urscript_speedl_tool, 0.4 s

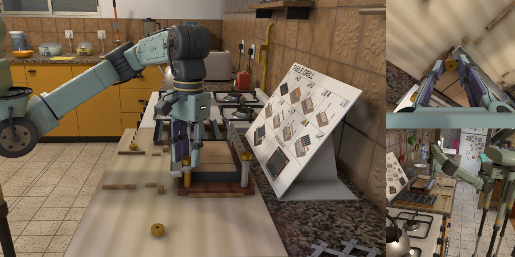R -8 296 646, 0 100 0, -72 0 69, 33. Base. Camera 401, 0 34 94, 100 -1 0

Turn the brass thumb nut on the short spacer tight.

speedl(in_tool([-0.002, 0.001, -0.001, 0.00, 0.00, -1.69]), a=5)
rq_move(222)
set_base([0.000, 0.000, 0.000])
